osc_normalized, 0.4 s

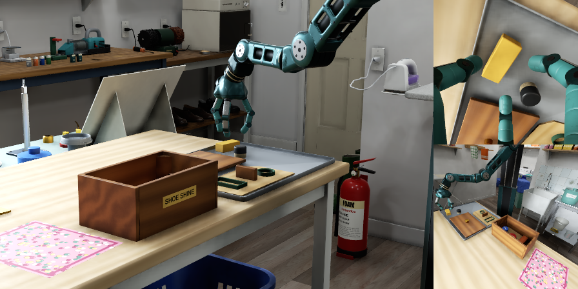R 439 -435 69, 0 0 -100, -76 64 0, 63, tips 0 -40 153, 34 20 153, -34 20 152. Base. Camera 335 1629 512, 7 -97 -23, -100 -7 1

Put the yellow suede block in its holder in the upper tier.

[0.000, -0.003, -0.130, 0.000, 0.000, 0.000, 0.15, 0.000, 0.000, 0.000, 0.000, 0.000, 0.000, 0.000, 0.000, 0.000, 0.000, 0.000, 0.000]
